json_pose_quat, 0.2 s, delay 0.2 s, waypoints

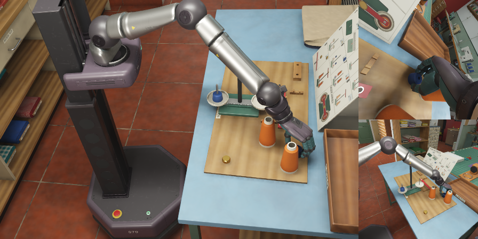R 708 -334 33, -6 -17 -98, 94 -35 0, 33, tips 15 22 125, 21 70 126, 4 69 125, -13 70 122, -27 71 109. Base. Camera 465 -1248 1186, -10 68 -73, 99 3 -11
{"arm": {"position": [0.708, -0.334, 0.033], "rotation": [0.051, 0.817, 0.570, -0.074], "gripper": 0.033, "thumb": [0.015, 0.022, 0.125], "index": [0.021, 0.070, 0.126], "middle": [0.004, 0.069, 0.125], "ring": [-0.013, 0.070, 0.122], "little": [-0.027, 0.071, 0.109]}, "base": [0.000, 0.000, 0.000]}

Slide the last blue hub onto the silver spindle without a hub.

{"arm": {"position": [0.708, -0.333, 0.034], "rotation": [0.049, 0.817, 0.570, -0.070], "gripper": 0.017, "thumb": [0.015, 0.031, 0.123], "index": [0.021, 0.065, 0.125], "middle": [0.004, 0.067, 0.125], "ring": [-0.013, 0.064, 0.122], "little": [-0.027, 0.066, 0.109]}}
